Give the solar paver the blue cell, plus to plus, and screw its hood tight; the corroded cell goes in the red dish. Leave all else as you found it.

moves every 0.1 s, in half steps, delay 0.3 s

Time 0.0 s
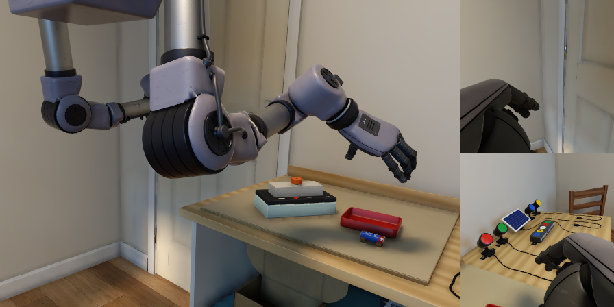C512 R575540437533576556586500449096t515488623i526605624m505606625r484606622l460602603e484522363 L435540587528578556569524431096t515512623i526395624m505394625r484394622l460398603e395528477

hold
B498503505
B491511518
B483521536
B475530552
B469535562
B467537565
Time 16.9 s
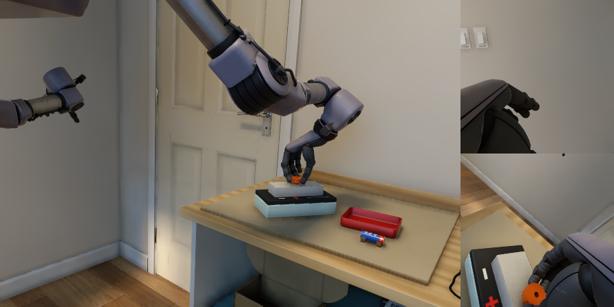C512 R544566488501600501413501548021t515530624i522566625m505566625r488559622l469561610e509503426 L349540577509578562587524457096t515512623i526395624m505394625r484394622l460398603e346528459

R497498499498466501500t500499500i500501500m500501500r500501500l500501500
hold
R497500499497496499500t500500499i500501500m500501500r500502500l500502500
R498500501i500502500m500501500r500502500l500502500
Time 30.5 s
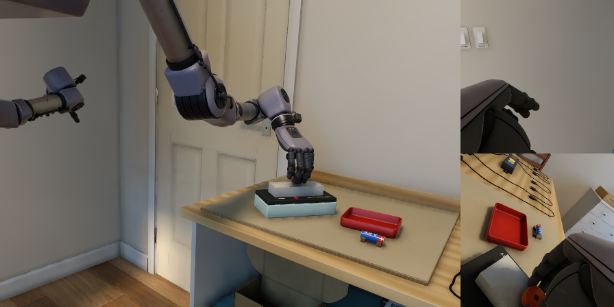C512 R545565489500600500560500420023t515526625i522564626m505565626r488564622l468565610e480515444 L349540577509578562587524456096t515512623i526395624m505394625r484394622l460398603e346528459

R499502498500378500500i499488496m500494498l500499500
R499500498500378500500r500499500
R500500496502376499500l500499500
R500500496503376501500
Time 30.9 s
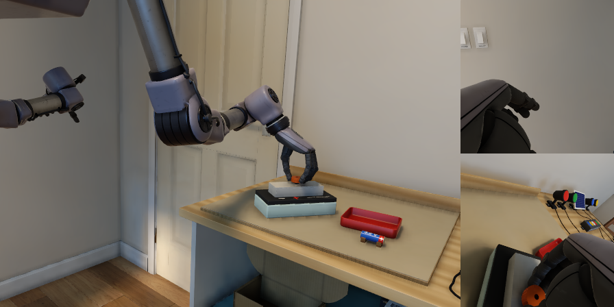C512 R544565489500600500600500496021t516528624i522564626m505565625r488558622l469560610e475524421 L349540577509578562587524456096t515512623i526395624m505394625r484394622l460398603e346528459

R501500497501380502500
R501502497501382502500
R503502497501386502500
R503500497501388502500
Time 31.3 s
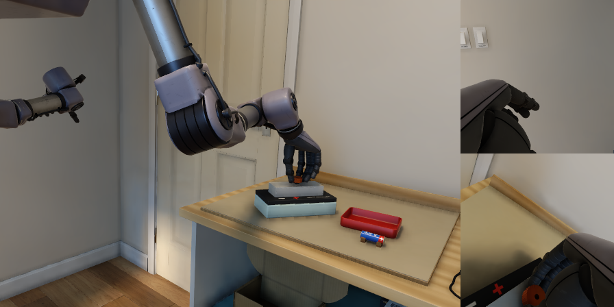C512 R543565489500600500565500576021t516529624i522564626m505565625r488558622l469559610e487520400 L349540577509578562587524456096t515512623i526395624m505394625r484394622l460398603e346528459

R504500499501386502500
R504500499501380502500
R504500499501378502500
R504500500499376503500
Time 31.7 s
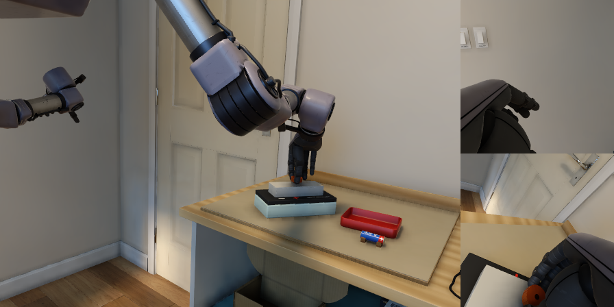C512 R543565489501600499488501599021t516528624i522564625m505565625r488558622l470559610e504510398 L349540577509578562587524456096t515512623i526395624m505394625r484394622l460398603e346528459

R504500500499384503500t499518495
R503500501498392501500
R501500502498406501500t499511497i499491498m500496499
R499498503498430501500t501502500i500498500m500498500
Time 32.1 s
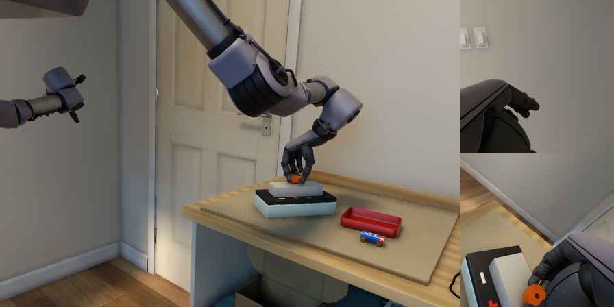C512 R544565488501600501416501554021t516529624i522564626m505566625r488557622l470559610e509504423 L349540577509578562587524457096t515512623i526395624m505394625r484394622l460398603e346528459

R497498503498460501500t501499500i500501500m500499500
R496500501497484499500m500500499r500501500l500501500
R498500501497494499500t500499500m500501500r500502500l500502500
R498500501i500501500m500502500
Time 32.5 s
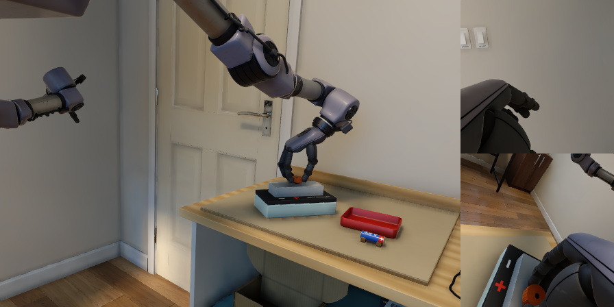C512 R544565488500600501400500490022t515529624i522565626m505567626r488557622l470559610e508492450 L349540577509578562587524457096t515512623i526395624m505394625r484394622l460398603e346528459

Rt500497500i500504500m500504500r500504500l499504500
Rt499495500i501506500m500504500r499508500l498507500
Rt499494500i500504500r499511500l498508500
R500500500500510500500t499497500r499509500l498509500
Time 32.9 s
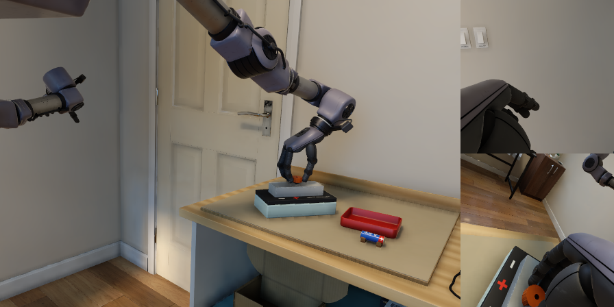C512 R544565488500600500402500482025t516526624i522566626m505567626r488559622l469560610e507489454 L349540577509578562587524456096t515512623i526395624m505394625r484394622l460398603e346528459

R502500499500538500500t499500500
R501502497500564500500
R500502496500576500500
R500500500502594499500
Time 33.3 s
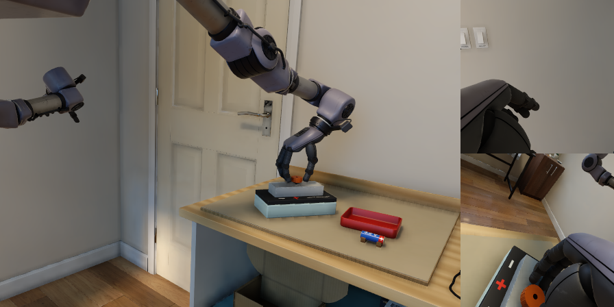C512 R544565489500600500401500485035t516521624i523571626m505571626r487570622l467569610e507489453 L349540577509578562587524456096t515512623i526395624m505394625r484394622l460398603e346528459

R498500501502612499500
R497500499503620501500
R497500499503624501500
R497498503504618500500
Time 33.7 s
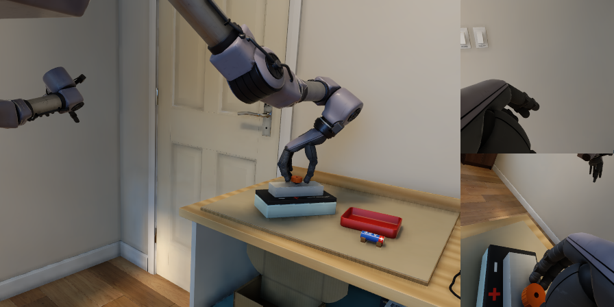C512 R544565489501600499408501539034t515522624i523571626m505571626r487571622l467572610e509502431 L349540577509578562587524456096t515512623i526395624m505394625r484394622l460398603e346528459

R497498503504616500500
R499500503504614499500
R499500503502614499500
R499500503501618497500
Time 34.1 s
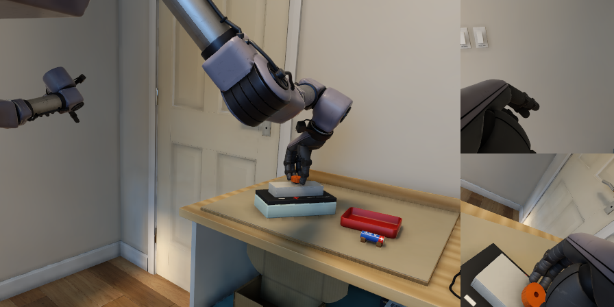C512 R544565488500600498471502596034t515522624i523571626m505571626r487571622l467572610e506508402 L349540577509578562587524456096t515512623i526395624m505394625r484394622l460398603e346528459

R501498504501620497500
R503500503501622497500
R503500501499626496500
R501500502499626496500
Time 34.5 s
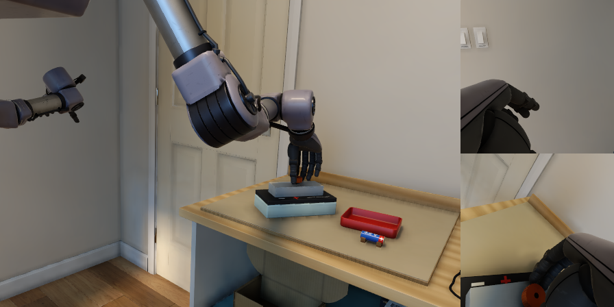C512 R544565489499600499552501586034t515522624i523571626m505571626r487571622l467572610e491518397 L349540577509578562587524456096t515512623i526395624m505394625r484394622l460398603e346528459

R501498502499624498500
R503498501497624499500
R503498501497624499500
R501498502497622499500
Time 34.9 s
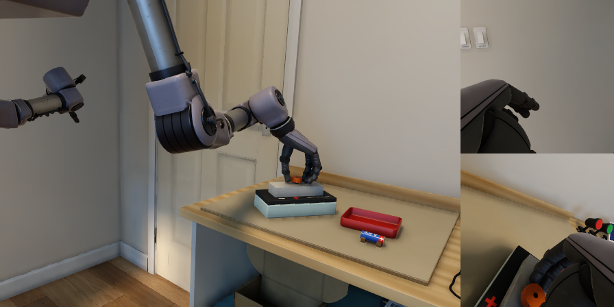C512 R544565489499600501599501514034t515522624i523571626m505571626r487571622l467572610e477524416 L349540577509578562587524457096t515512623i526395624m505394625r484394622l460398603e346528459

R500498500497620499500t500502500i500497500m500499500r500499500
R500496500496594500500t500505500i499494500m500495500r500496500l501496500
R502496499496558500500t500508500i499493500m500494500r501492500l501493500
R499500498498494501500t500505500i499493500m500494500r500495500l502490500
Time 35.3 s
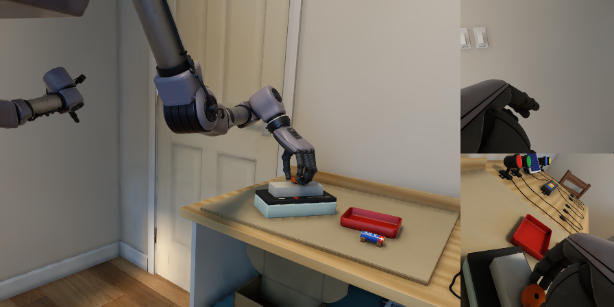C512 R544565489499600502572502431034t515522624i523571626m505571626r487571622l467572610e478518439 L349540577509578562587524457096t515512623i526395624m505394625r484394622l460398603e346528459

R499500498500426500500t500499500i499494500m500494500r500495500l501495500
R497502499500388500500t501504499i500496499m500498499r501494500l501495500
R498500501500378500500t501513496i500494497m500498498l501496500
R498498501500378500500t501521494i499491496m500498498
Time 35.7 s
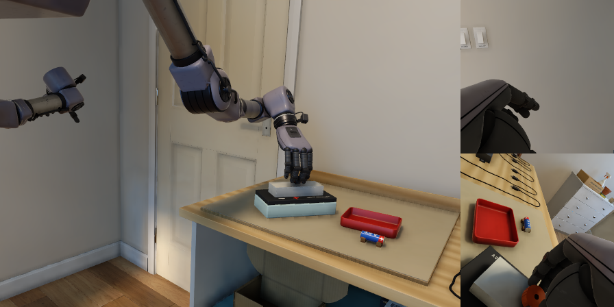C512 R545565489500600500540500408024t515527625i522565626m505566626r488565622l468566610e483511449 L349540577509578562587524457096t515512623i526395624m505394625r484394622l460398603e346528459

R498496501500378500500t501520494i499490496m500496498
R500494500500376500500t501518495i499489497
R502494499502374499500i499488497m500494498
R502494499502378499500
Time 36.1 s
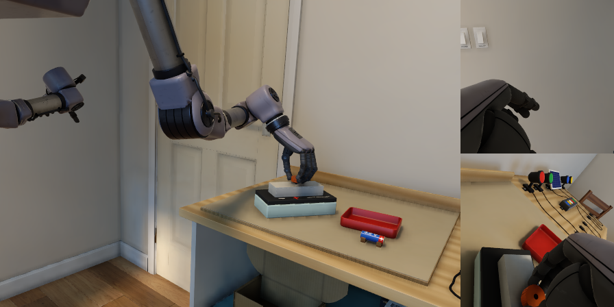C512 R544565489499600500595501469022t515528624i522564625m505565625r488559622l469560610e475522428 L349540577509578562587524456096t515512623i526395624m505394625r484394622l460398603e346528459

R501496497502378499500
R501498497503378501500
R500498500501382502500
R502496499501384502500
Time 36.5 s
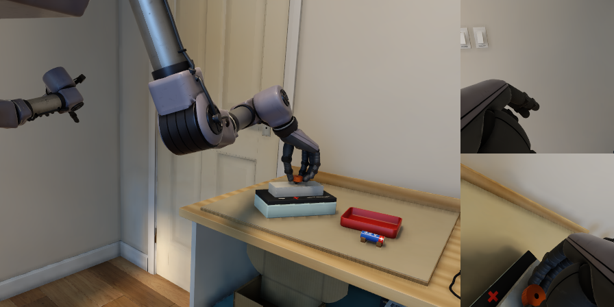C512 R544564489500600499583501555021t514529624i522564626m505566625r488559622l469559610e482523406 L349540577509578562587524456096t515512623i526395624m505394625r484394622l460398603e346528459

R502496499503384501500
R504496499503380503500
R502496499501380504500
R503496501501376502500
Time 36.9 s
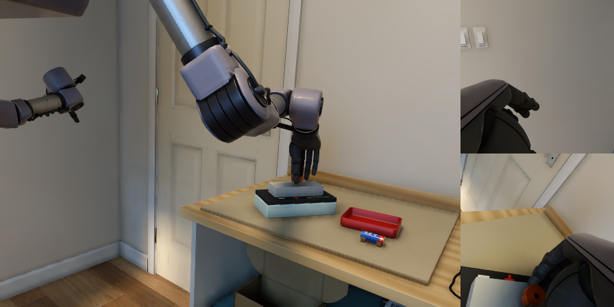C512 R544564489500600498512502599021t514529624i522564626m505566625r488559622l469559610e500512396 L349540577509578562587524456096t515512623i526395624m505394625r484394622l460398603e346528459

R503498501501376502500
R503498501499378503500
R503496501498380501500
R499492503498396501500
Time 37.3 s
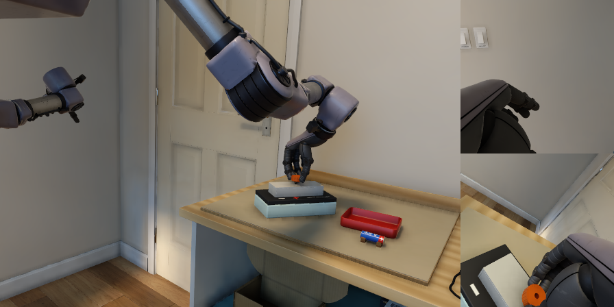C512 R544564488501600500432501573021t514529624i522564626m505566625r488559622l469559610e509506414 L349540577509578562587524457096t515512623i526395624m505394625r484394622l460398603e346528459

R498492501498432501500
R498494501498462501500
hold
R498498501t503514496i499489496m500495498
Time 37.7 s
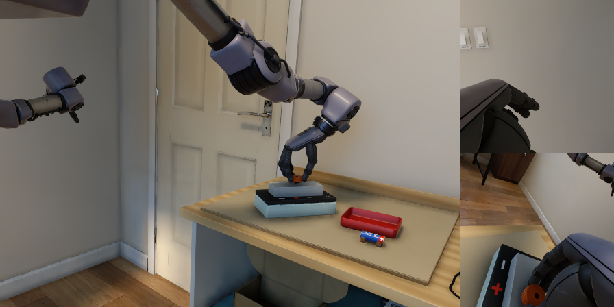C512 R544564488500600501400500499021t514529624i522565626m505566625r488559622l469559610e508495446 L349540577509578562587524457096t515512623i526395624m505394625r484394622l460398603e346528459

Rt503512497i499490497
Rt503511497i499491497
R502494499499506503500t502512497m500496499
R502484495495518510500
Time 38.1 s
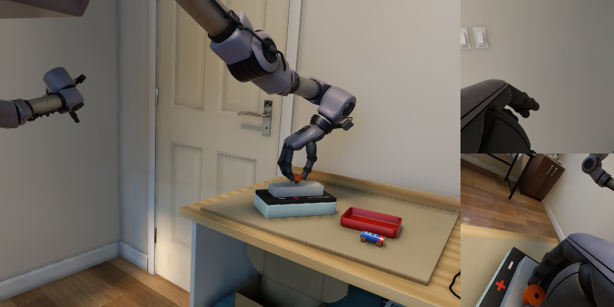C512 R544564488500600500402500483021t514529624i522564626m505566625r488559622l469559610e507491452 L349540577509578562587524456096t515512623i526395624m505394625r484394622l460398603e346528459

R509482477494538519500
R514494452491564527500
R518510435493566522500t502515496
R513512444500538504500t502516495i499490497
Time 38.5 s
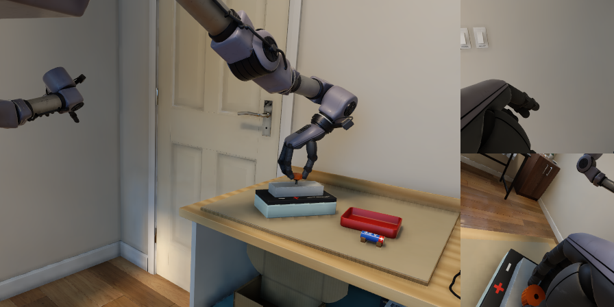C512 R544562488497600499401497488022t515528624i522564626m505565625r488559622l469559610e508489453 L349540577509578562587524456096t515512623i526395624m505394625r484394622l460398603e346528459

R501512457505510490500t502518495i499489497m500495499
R492508473512484474500t502515496i499490497m500496499
R491506482520458456500t502516495i499489497m500495498
R489504487523442447500t502515496
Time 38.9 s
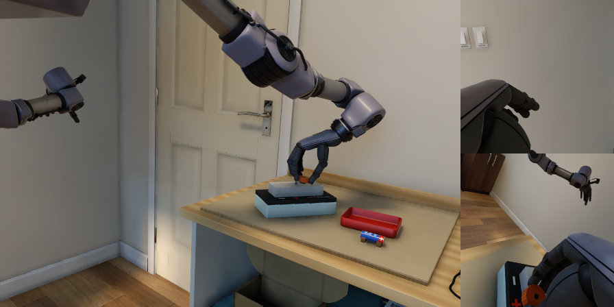C512 R547562477484599499405485526021t515528624i522564626m505565625r488559622l469559610e515494435 L349540576509578562587524456096t515512623i526395624m505394625r484394622l460398603e346528459

R490506485521444449500t502517495i499488496m500494498
R496512474514466465500
R505522451503502492500t502514496i499490497m500495498
R514536429494534513500t502511497i499491497m500496498
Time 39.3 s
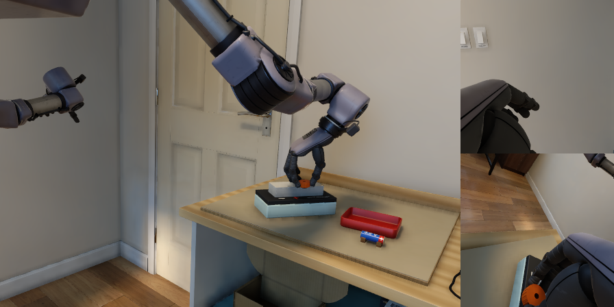C512 R546564473512599511401512501021t515529624i522564626m505566625r488559622l469559610e510505414 L349540577509578562587524456096t515512623i526395624m505394625r484394622l460398603e346528459

R520550411490558525500t502512496
R520558411489570532500t503515496i499490497m500495498
R518560423489576534500t503517495i499490497
R513550450493564526500t503518495i499489497
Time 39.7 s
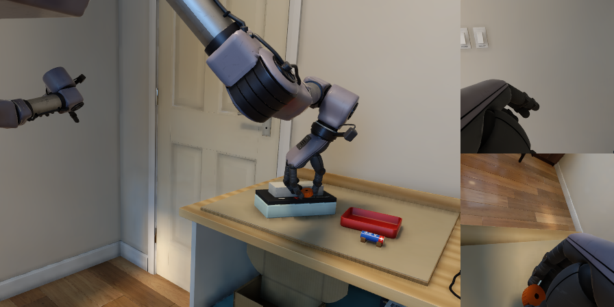C512 R547569463522596514403522498021t514529624i522564626m505566625r488559622l469559610e510505399 L349540577509578562587524456096t515512623i526395624m505394625r484394622l460398603e346528459

R506540476497542516500
R502528493499520509500t501510497i499494498m500497499
R500514500t500501500i500499500m500499500
Rt500499500i500500499m500501500r500501500l500501500
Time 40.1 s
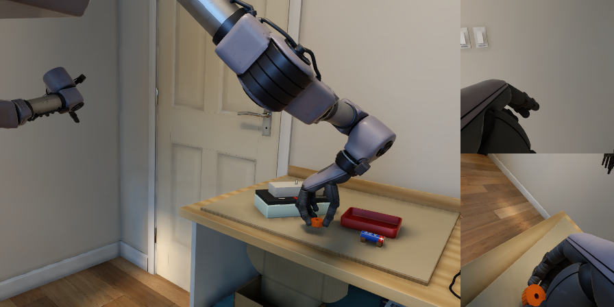C512 R550581447504600501411503546021t515529624i522564626m505565625r488559622l469559610e514500394 L349540577509578562587524456096t515512623i526395624m505394625r484394622l460398603e346528459

R500500500499500498500t500499500
R500500500t500499500i500501500m500501500r500502500l500502500
Ri500501500m500501500r500502500
Rt500496500i500505501m500505500r500505500l499505500
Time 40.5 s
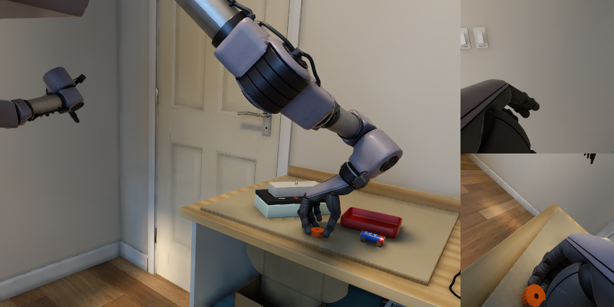C512 R550585446499600500415499553024t515527624i522565626m505566625r488559622l469559610e513501396 L349540577509578562587524456096t515512623i526395624m505394625r484394622l460398603e346528459

Rt500492500i501509500m500508500r499511500l498510500
R500498500t500499500i500501500m500501500r499507500l499506500
R501484502502502499500t500499500i500501499m500501500r499507500l498507500
R501470504504506499500t501500500i500500499m500501500r500504500l499505500
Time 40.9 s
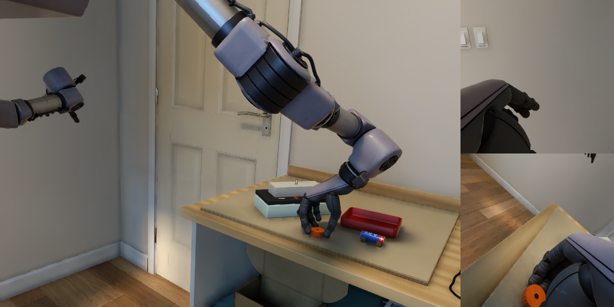C512 R550585446500600500416500554027t515526624i522567626m505568625r488562622l469562610e513501396 L349540577509578562587524456096t515512623i526395624m505394625r484394622l460398603e346528459

R500462511509514495500t500495500i501506500m500506500r499507500l498508500
R494462524512522493500t500499500i500502500m500501500r500501500l500502500
R491460538515526490500t500496500i500503500m500503500r500503500l499503500
R490458553517530489500t500498500i500501500m500501500r500501500l500501500
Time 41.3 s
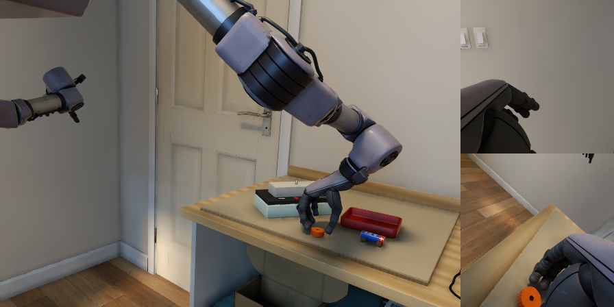C512 R550581447501600501417500555034t515522624i523571625m505572625r487572622l467572610e514499392 L349540577509578562587524456096t515512623i526395624m505394625r484394622l460398603e346528459

R489456562518534487500t500495500i500505500m500505500r500505500l499505500
R488458569520536484500t500499500i500501500m500501500r500501500l500501500
R484460577518538480500t500496500i500504500m500504500r500504500l499503500
R483462579518538480500t500498500i500501500m500501500r500501500l500501500
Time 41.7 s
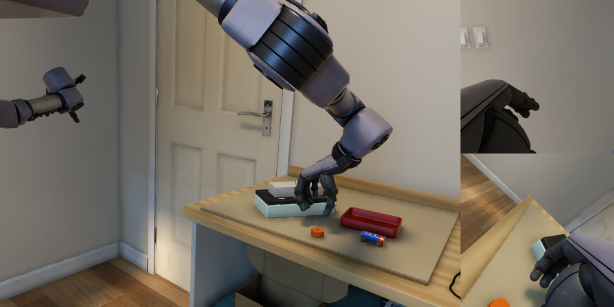C512 R549573455509599510428499570042t515518624i523575625m505576625r487575622l466576610e517491380 L349540577509578562587524456096t515512623i526395624m505394625r484394622l460398603e346528459

R483466579517538478500t500495500i500505500m500505500r500505500l499504500
R486472576517536477500t500493500i501507500m500507500r499507500l499507500
R488480569513534478500t500490500i501510500m500510500r499510500l498509499
R489488562511534479500t500490500i501510500m500510500r499510500l498508498
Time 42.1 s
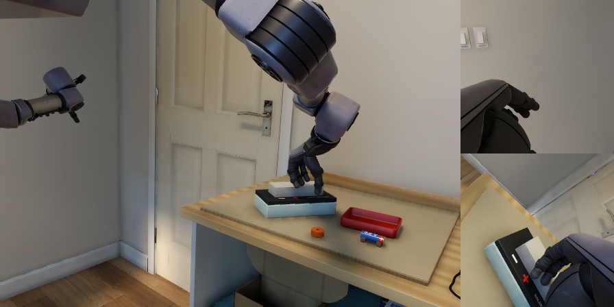C512 R547564470525595517449498586049t515515624i523579625m505580625r486579622l465579610e514491374 L349540577509578562587524456096t515512623i526395624m505394625r484394622l460398603e346528459

R492504548509532479500m500506500
R494518534506528481500l500502500
R494516519503518486500l500499501
Rl500499501
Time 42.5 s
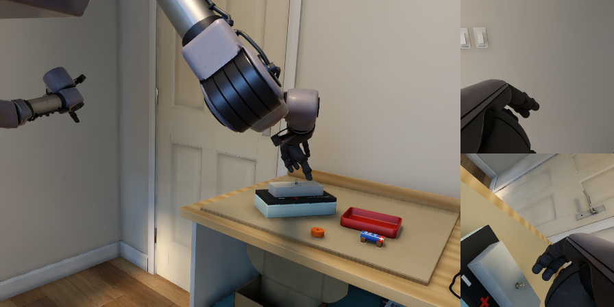C512 R545559484543588517472495596069t515505624i524589625m505590625r485589622l463588609e498509381 L349540577509578562587524457096t515512623i526395624m505394625r484394622l460398603e346528459

Rl500501500
hold
hold
Rt500499500i500502500m500496499r500499500
